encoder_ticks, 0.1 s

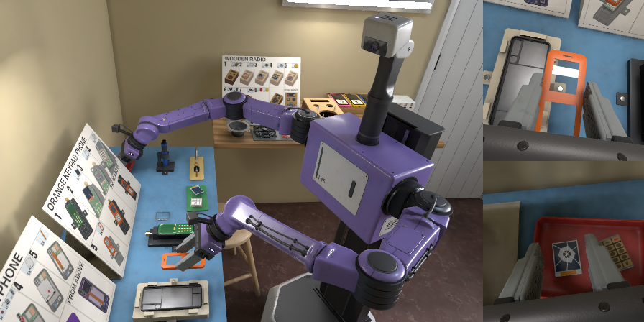R joints 88 67 80 62 71 46 6, 667 -598 43, 63 -19 -76, -28 -96 0, 48. L joints 94 24 84 95 38 69 41, 615 -22 107, 63 -27 -73, -39 -92 1, 47. Torso joints 655. Base. Camera 829 585 848, -43 -71 -56, -87 48 7
3054,2809,2954,2759,2852,2572,2118,48,3116,2326,3003,3131,2485,2830,2509,47,655,0,0,2048

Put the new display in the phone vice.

3127,2872,2966,2834,2931,2722,1850,48,3116,2326,3003,3131,2485,2830,2509,38,655,0,0,2048
